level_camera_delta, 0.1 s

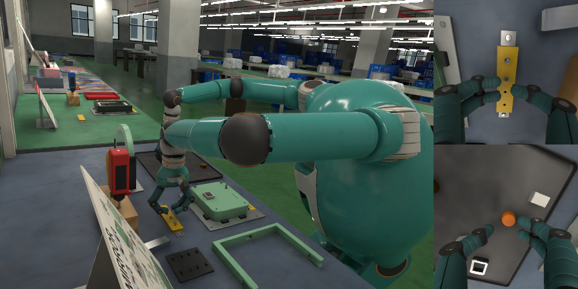R -145 429 1070, -1 100 1, -61 0 -79, 36, tips 0 -27 146, 12 27 147, -12 26 147. L -88 454 729, 0 100 0, -86 0 -50, 12, tips 0 15 129, 12 -14 131, -12 -14 130. Base. Camera 483, 3 31 95, 100 -9 0

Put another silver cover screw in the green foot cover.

R500500500500500500499t500500500i500500500m500500500 L500502500500500500501t500500500i500500500m500500500
